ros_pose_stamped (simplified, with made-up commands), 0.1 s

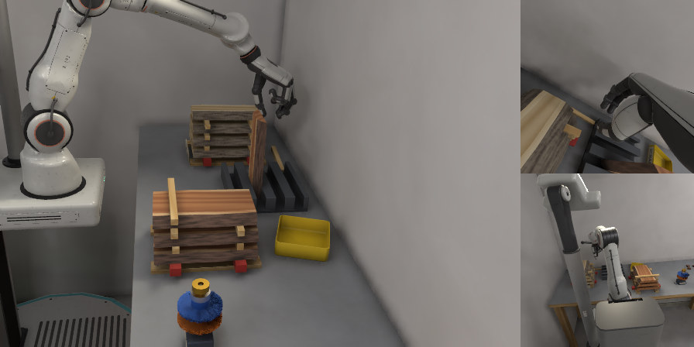R 710 163 205, 2 2 -100, 100 -5 2, 31, tips 21 40 176, 34 93 178, 9 91 178, -14 57 94, -30 56 84. Base. Camera 315 -1337 741, 22 87 -44, 98 -21 8
pose: {position: {x: 0.7095, y: 0.1628, z: 0.2055}, orientation: {x: -0.724, y: -0.690, z: -0.017, w: 0.001}}
gripper: {position: 0.0309}
thumb: {thumb_x: 0.0212, thumb_y: 0.0396, thumb_z: 0.1763}
index: {index_x: 0.0337, index_y: 0.0925, index_z: 0.1777}
middle: {middle_x: 0.0090, middle_y: 0.0912, middle_z: 0.1776}
ring: {ring_x: -0.0138, ring_y: 0.0569, ring_z: 0.0935}
little: {little_x: -0.0299, little_y: 0.0555, little_z: 0.0840}
base: {forward: 0.0000, left: 0.0000, turn_left: 0.000}

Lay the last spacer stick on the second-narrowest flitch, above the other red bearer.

pose: {position: {x: 0.7177, y: 0.1588, z: 0.1984}, orientation: {x: -0.726, y: -0.687, z: -0.019, w: -0.031}}
gripper: {position: 0.0270}
thumb: {thumb_x: 0.0222, thumb_y: 0.0396, thumb_z: 0.1763}
index: {index_x: 0.0337, index_y: 0.0935, index_z: 0.1777}
middle: {middle_x: 0.0090, middle_y: 0.0922, middle_z: 0.1776}
ring: {ring_x: -0.0148, ring_y: 0.0569, ring_z: 0.0935}
little: {little_x: -0.0299, little_y: 0.0555, little_z: 0.0851}
base: {forward: -0.0001, left: -0.0002, turn_left: 0.000}
